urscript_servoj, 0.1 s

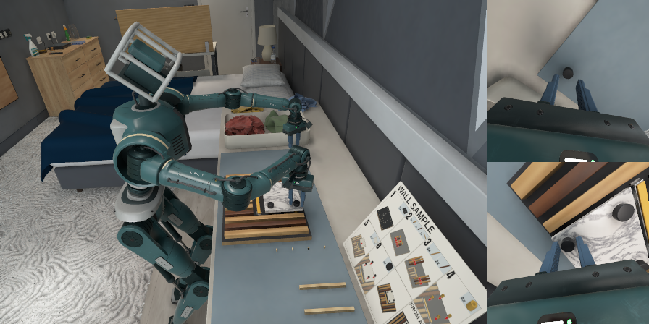R joints 77 24 -81 71 78 -90 -23, 557 -133 77, 0 0 -100, -93 36 0, 32. L joints 84 29 -93 39 -89 82 -51, 626 331 71, 0 0 -100, -87 -49 0, 33. Torso joints 378. Base. Camera 358 -1075 858, 0 85 -53, 100 -4 -5
servoj([1.3492, 0.4124, -1.4174, 1.2342, 1.3583, -1.5661, -0.3950]) # right
rq_move(181) # right
servoj([1.4605, 0.5052, -1.6235, 0.6758, -1.5499, 1.4254, -0.8832]) # left
rq_move(177) # left
set_torso([0.378])
set_base([0.000, 0.000, 0.0000])

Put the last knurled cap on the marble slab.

servoj([1.3564, 0.4142, -1.4296, 1.2371, 1.3661, -1.5595, -0.8976]) # right
servoj([1.4602, 0.5054, -1.6235, 0.6771, -1.5500, 1.4253, -0.8826]) # left
set_base([0.000, 0.000, -0.0001])
